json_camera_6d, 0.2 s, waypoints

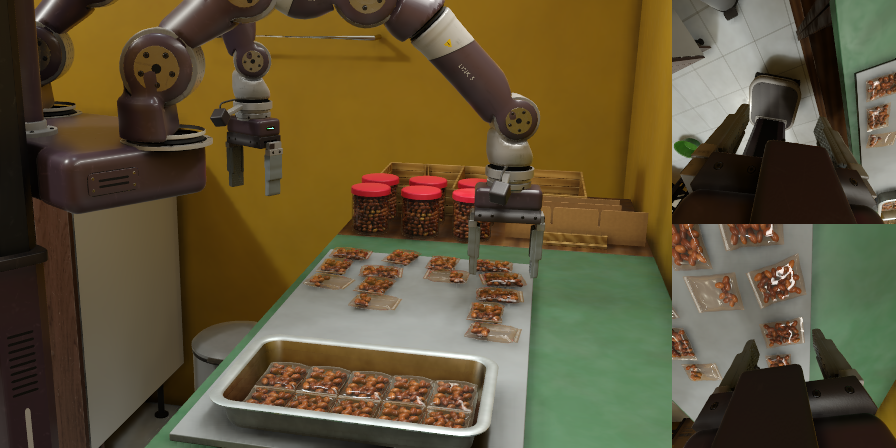R 250 63 1260, -1 97 26, 99 5 -14, 78. L -150 -73 1540, -1 97 26, 70 19 -68, 94. Base. Camera 1248, 1 -97 -26
{"right": {"position": [0.250, 0.063, 1.260], "rotation": [0.152, -0.256, 0.954, 0.988, 0.052, -0.144], "gripper": 0.078}, "left": {"position": [-0.150, -0.073, 1.540], "rotation": [0.710, -0.177, 0.682, 0.704, 0.190, -0.684], "gripper": 0.094}, "base": [0.000, 0.000, 0.000]}

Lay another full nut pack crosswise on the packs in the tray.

{"right": {"position": [0.249, 0.079, 1.265], "rotation": [0.157, -0.256, 0.954, 0.987, 0.054, -0.148], "gripper": 0.078}, "left": {"position": [-0.150, -0.073, 1.540], "rotation": [0.710, -0.178, 0.681, 0.704, 0.189, -0.685], "gripper": 0.094}, "base": [0.000, 0.000, 0.000]}
